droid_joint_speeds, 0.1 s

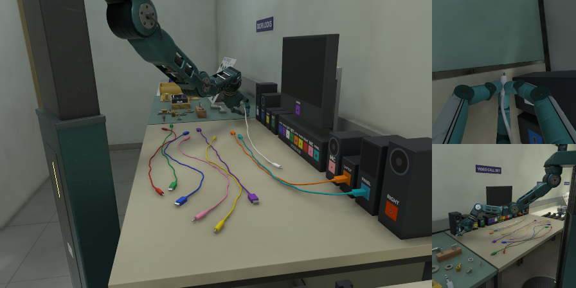R joints -20 47 52 27 -68 63, 722 242 887, 70 -1 -71, 35 -87 35, 4, tips 0 -12 152, 8 4 151, -9 5 152. Torso joints 645. Base. Camera -306 -850 1210, 58 75 -30, 79 -62 -3

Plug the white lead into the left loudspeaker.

[-0.07, -0.23, 0.38, -0.16, 0.19, 0.31, 0.99, 0.000, 0.000, 0.000, 0.000, 0.000, 0.000, 0.000, 0.000, 0.000, 0.000, 0.000, 0.000, 0.00]
